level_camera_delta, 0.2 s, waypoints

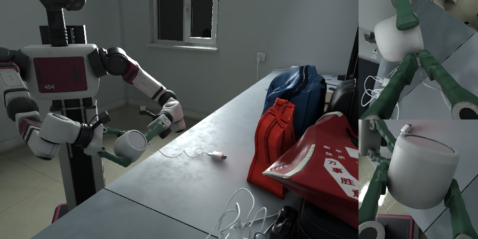R -161 386 744, 76 50 41, 11 52 -85, 86. L -117 396 804, -45 21 -87, -60 64 47, 5. Camera 1291, 0 36 93, 100 -1 0

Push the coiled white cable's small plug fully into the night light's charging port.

R500500500500500500491 L498499498500500500496
